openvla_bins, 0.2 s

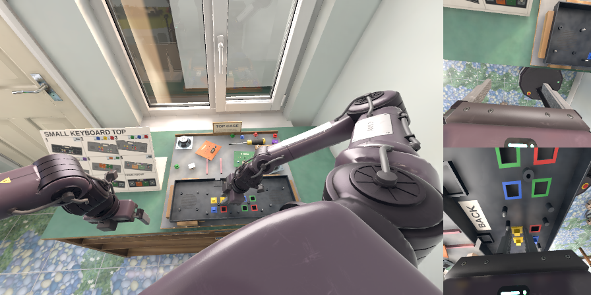R 11 215 709, -41 59 70, 5 78 -62, 24. L -296 234 528, 0 63 78, 100 -4 3, 110. Base. Head -33 51. Camera 733, 0 -63 -78

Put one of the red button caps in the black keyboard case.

129 119 119 128 130 128 55 128 128 128 128 128 128 255 128 128 128 128 128
